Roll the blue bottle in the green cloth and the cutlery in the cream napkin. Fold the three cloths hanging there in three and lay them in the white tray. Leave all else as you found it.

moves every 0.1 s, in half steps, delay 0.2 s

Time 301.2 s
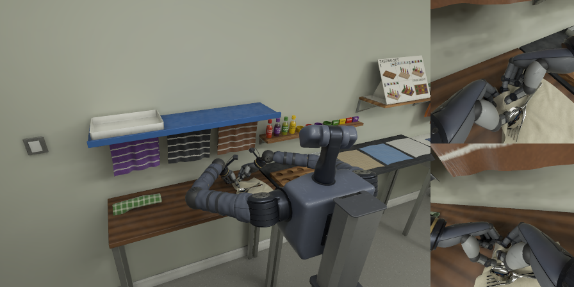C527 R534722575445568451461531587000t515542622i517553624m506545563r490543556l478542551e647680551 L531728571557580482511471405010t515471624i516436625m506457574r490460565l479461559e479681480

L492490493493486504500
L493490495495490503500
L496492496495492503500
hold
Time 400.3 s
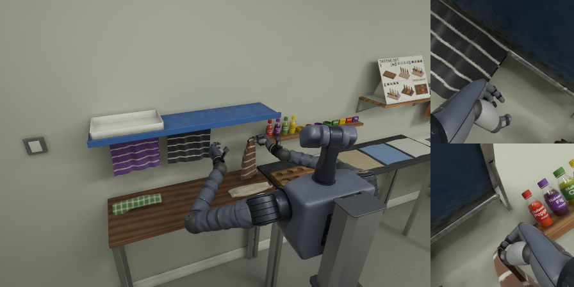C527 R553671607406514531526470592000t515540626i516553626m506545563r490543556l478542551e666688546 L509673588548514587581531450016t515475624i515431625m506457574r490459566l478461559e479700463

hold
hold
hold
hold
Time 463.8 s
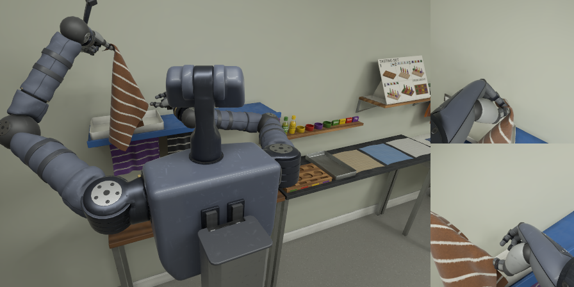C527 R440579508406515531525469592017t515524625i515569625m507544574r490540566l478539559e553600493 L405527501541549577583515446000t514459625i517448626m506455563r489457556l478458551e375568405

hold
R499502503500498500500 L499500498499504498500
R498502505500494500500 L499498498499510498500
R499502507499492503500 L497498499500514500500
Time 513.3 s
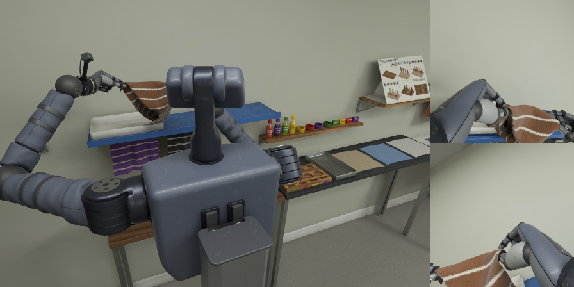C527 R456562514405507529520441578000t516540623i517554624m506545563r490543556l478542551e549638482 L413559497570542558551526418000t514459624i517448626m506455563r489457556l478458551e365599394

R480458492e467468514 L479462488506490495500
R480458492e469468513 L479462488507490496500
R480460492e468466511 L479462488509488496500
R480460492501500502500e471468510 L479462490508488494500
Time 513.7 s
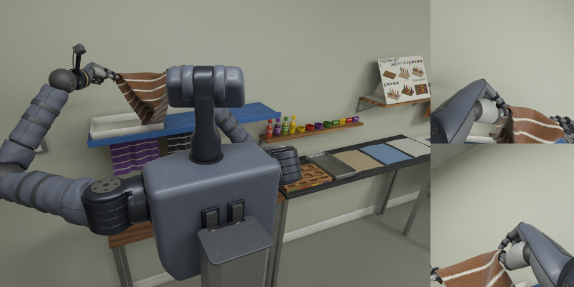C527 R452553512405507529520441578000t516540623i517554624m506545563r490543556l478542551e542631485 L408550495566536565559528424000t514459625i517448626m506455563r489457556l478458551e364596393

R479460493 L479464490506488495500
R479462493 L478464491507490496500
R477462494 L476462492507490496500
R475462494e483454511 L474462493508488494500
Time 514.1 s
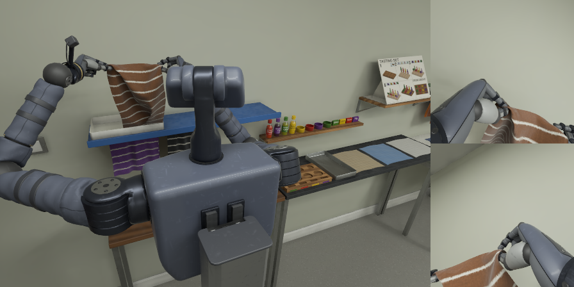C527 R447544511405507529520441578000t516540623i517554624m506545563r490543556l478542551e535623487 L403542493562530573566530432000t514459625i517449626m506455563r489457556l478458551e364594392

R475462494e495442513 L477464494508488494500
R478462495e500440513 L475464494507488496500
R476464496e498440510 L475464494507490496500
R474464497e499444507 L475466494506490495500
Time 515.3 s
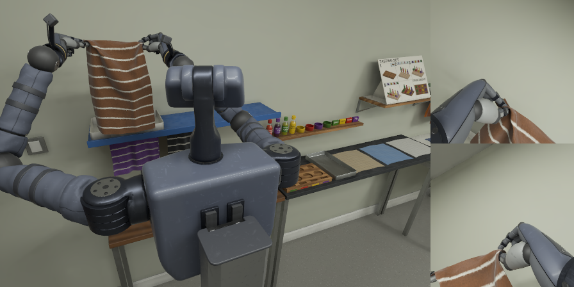C527 R433525508405507529520441578000t516540623i517554624m506545563r490543556l478542551e527596491 L388523491547514587581531451000t514460625i517449626m506455563r489457556l478458551e365588393

L500500500
hold
hold
hold
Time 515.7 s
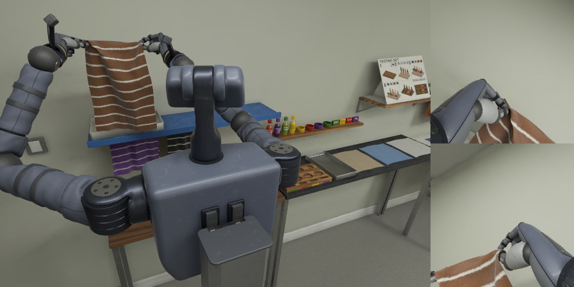C527 R433525509405507529520441578000t516540623i517554624m506545563r490543556l478542551e527596490 L388523491547515587581531451000t514460625i517449626m506455563r489457556l478458551e365589393

hold
hold
hold
hold
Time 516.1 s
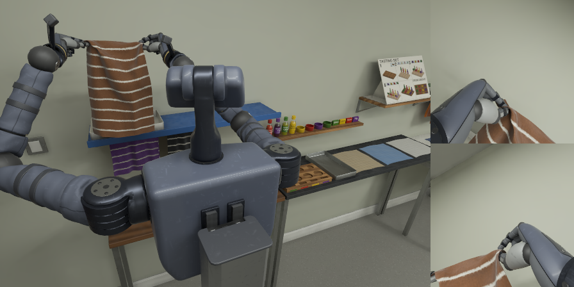C527 R433525509405507529520441578000t516540623i517554624m506545563r490543556l478542551e527596490 L388523491547515587581531451000t514460625i517449626m506455563r489457556l478458551e365589393

hold
hold
hold
hold
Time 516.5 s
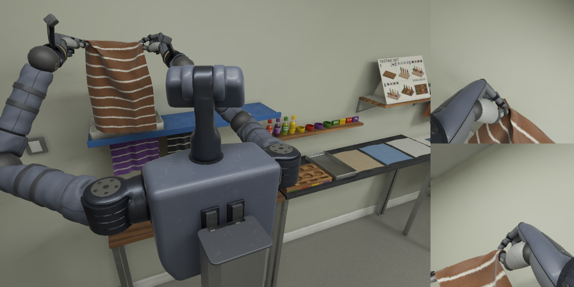C527 R433525509405507529520441578000t516540623i517554624m506545563r490543556l478542551e527596490 L388523491547515587581531451000t514460625i517449626m506455563r489457556l478458551e365589393

hold
hold
hold
hold
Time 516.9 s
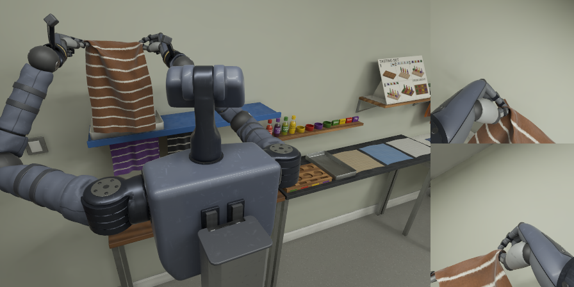C527 R433525509405507529520441578000t516540623i517554624m506545563r490543556l478542551e527596490 L388523491547515587581531451000t514460625i517449626m506455563r489457556l478458551e365589393

hold
hold
hold
hold
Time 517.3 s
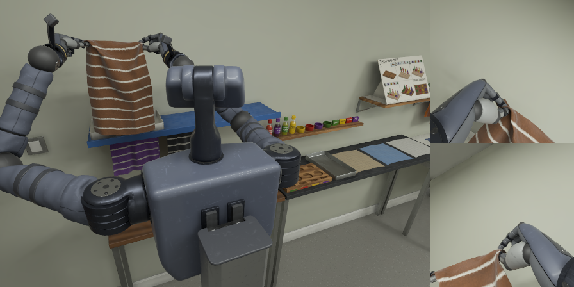C527 R433525509405507529520441578000t516540623i517554624m506545563r490543556l478542551e527596490 L388523491547515587581531451000t514460625i517449626m506455563r489457556l478458551e365589393

hold
hold
hold
hold
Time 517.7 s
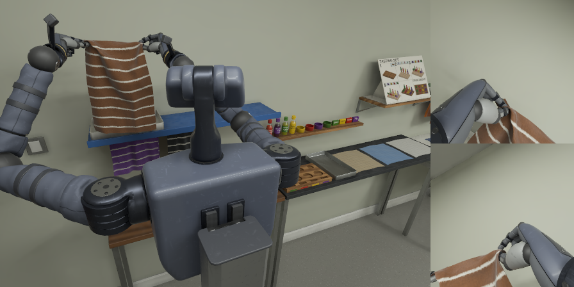C527 R433525509405507529520441578000t516540623i517554624m506545563r490543556l478542551e527596490 L388523491547515587581531451000t514460625i517449626m506455563r489457556l478458551e365589393

hold
hold
hold
hold
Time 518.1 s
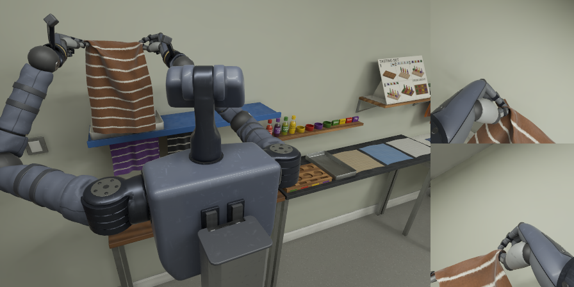C527 R433525509405507529520441578000t516540623i517554624m506545563r490543556l478542551e527596490 L388523491547515587581531451000t514460625i517449626m506455563r489457556l478458551e365589393

hold
hold
hold
hold
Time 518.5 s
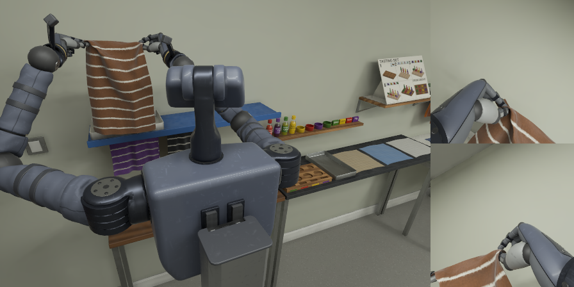C527 R433525509405507529520441578000t516540623i517554624m506545563r490543556l478542551e527596490 L388523491547515587581531451000t514460625i517449626m506455563r489457556l478458551e365589393

hold
hold
hold
hold
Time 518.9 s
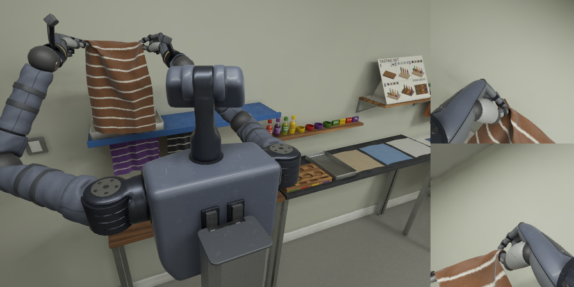C527 R433525509405507529520441578000t516540623i517554624m506545563r490543556l478542551e527596490 L388523491547515587581531451000t514460625i517449626m506455563r489457556l478458551e365589393

hold
hold
hold
hold
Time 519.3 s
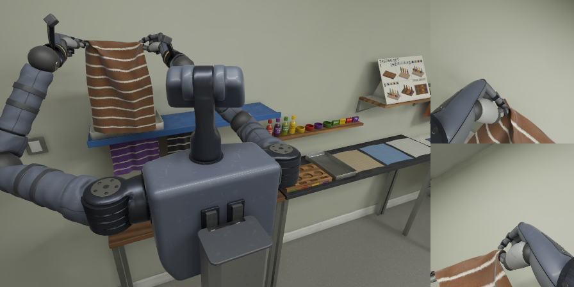C527 R433525509405507529520441578000t516540623i517554624m506545563r490543556l478542551e527596490 L388523491547515587581531451000t514460625i517449626m506455563r489457556l478458551e365589393

hold
hold
hold
R499500507 L498498505
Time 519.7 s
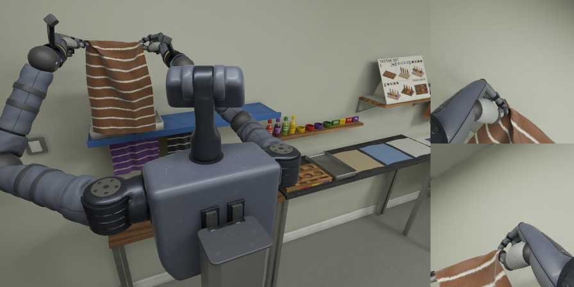C527 R433525509405507529520441578000t516540623i517554624m506545563r490543556l478542551e527596490 L388523491547515587581531451000t514460625i517449626m506455563r489457556l478458551e365589393

R496500515 L497498513
R495500522497502499500 L495498521
R494500528 L493500526
R493502530 L493500526
R493502530500502500500 L492498524
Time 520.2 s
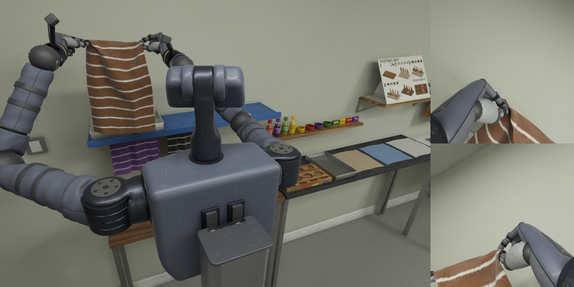C527 R432525511405507530520441578000t516540623i517554624m506545563r490543556l478542551e527596490 L388523493547515587581531451000t514460625i517449626m506455563r489457556l478458551e365588395

R493502530498502501500 L492498524
R493502530498502501500 L492500524
R492504529e501494502 L492500524
R492504529499502498500 L492498524
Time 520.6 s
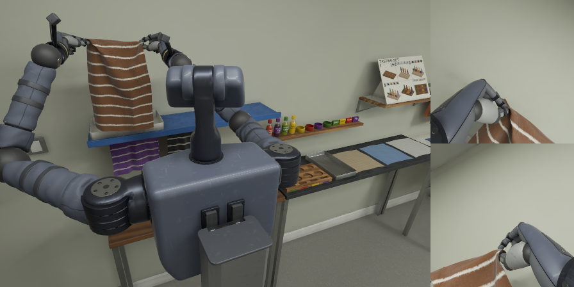C527 R430526518405507531521442579000t516540623i517554624m506545563r490543556l478542551e526596490 L386522499547515587581531451000t514460625i517449626m506455563r489457556l478458551e367588399

R492504529 L492498524
R492504529498502501500 L492500524500500500500
R492506529498502501500 L494500523
R489506528497502499500 L491498522
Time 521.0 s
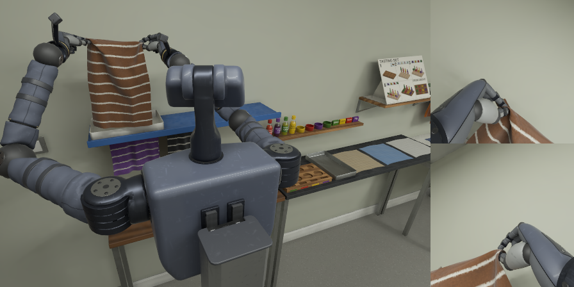C527 R428527525406508532521442579000t516540623i517554624m506545563r490543556l478542551e525595490 L384522505547515587581531451000t514460625i517449626m506455563r489457556l478458551e368587402

R489506528497504499500 L491500522
R488506526 L491504522
R491510527497504499500 L490506521
R490512525497506499500 L492510520
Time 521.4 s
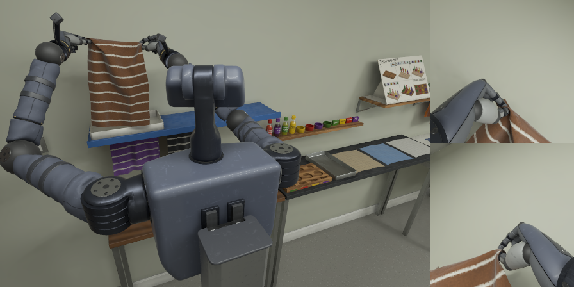C527 R426528531406509533523444580000t516540623i517554624m506545563r490543556l478542551e523595489 L382523510547515587581531450000t514460625i517449626m506455563r489457556l478458551e370586406

R491516522497506499500 L494514519
R493520521497506499500 L493518517
R495524516497504499500 L495524512e497508499
R495526512497504499500 L495528509e495510494
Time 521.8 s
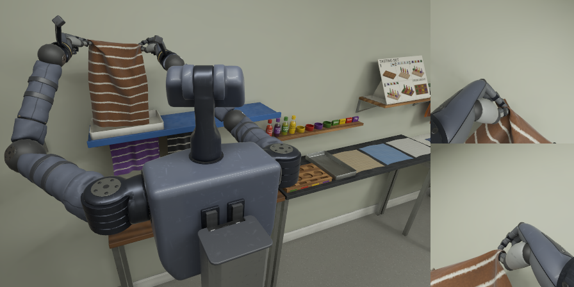C527 R424531537407510536525445580000t516540623i517554624m506545563r490543556l478542551e520595488 L380525515547515587581531450000t514460625i517449626m506455563r489457556l478458551e371587408

R496528511496504500500e500510500 L495526509
R495528512496506500500 L495524509
R495522518497506499500 L494522514
R492518520497504499500 L494518519
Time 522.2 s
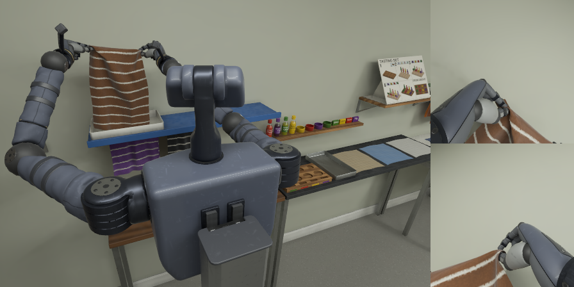C527 R422537540409512539527447580000t516540623i517554624m506545563r490543556l478542551e519597488 L379530517547515587581531451000t514460625i517449626m506455563r489457556l478458551e371590408

R495510513 L495510513
hold
hold
hold
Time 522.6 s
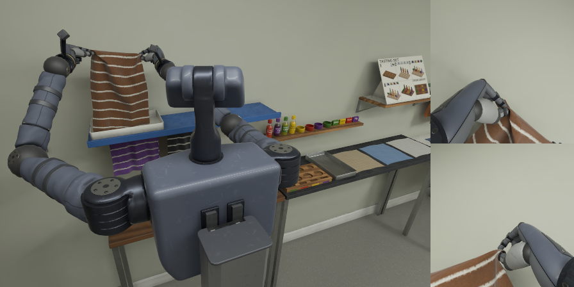C527 R421541544410513542530448580000t516540623i517554624m506545563r490543556l478542551e518599487 L378534520547515587581531450000t514460625i517449626m506455563r489457556l478458551e371592409

hold
hold
hold
hold
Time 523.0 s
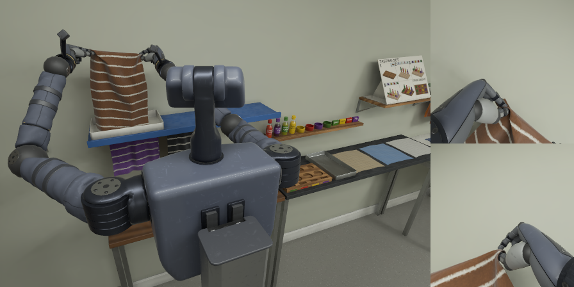C527 R421541544410513542530448580000t516540623i517554624m506545563r490543556l478542551e518599487 L378534520547515587581531450000t514460625i517449626m506455563r489457556l478458551e371592409

L501498497
hold
hold
R496504511499502498500 L495506509
